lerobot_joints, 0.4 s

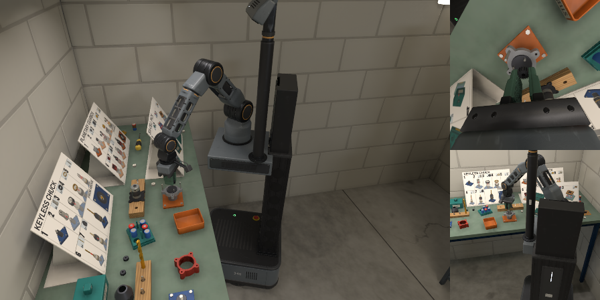R joints -58 35 103 2 43 64, 299 392 118, -2 0 -100, 12 99 0, 16. Torso joints 583. Base. Camera -89 1348 915, 13 -83 -54, -99 -16 1
{"j1.pos": -58.2, "j2.pos": 35.0, "j3.pos": 103.1, "j4.pos": 1.5, "j5.pos": 42.5, "j6.pos": 63.9, "grip.pos": 17, "t1.pos": 583.1, "forward.pos": 0.0, "left.pos": 0.0, "turn_left.pos": 0.0}

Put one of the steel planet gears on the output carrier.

{"j1.pos": -58.2, "j2.pos": 37.7, "j3.pos": 102.7, "j4.pos": 1.7, "j5.pos": 40.0, "j6.pos": 65.6, "grip.pos": 0, "t1.pos": 583.2, "forward.pos": 0.0, "left.pos": 0.0, "turn_left.pos": 0.0}
